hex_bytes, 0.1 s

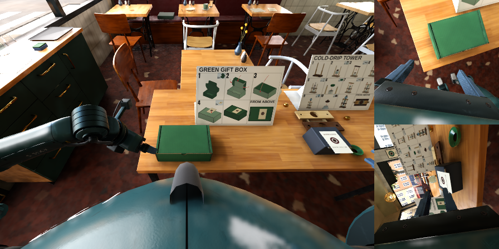R 667 475 247, -1 34 94, 1 94 -34, 30. L -161 423 273, 19 92 35, 87 1 -49, 108. Base. Head 0 50. Camera 618, 0 77 64, 100 0 0

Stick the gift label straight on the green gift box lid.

7E886B85680080D805B93800800800800800800056800800800800800
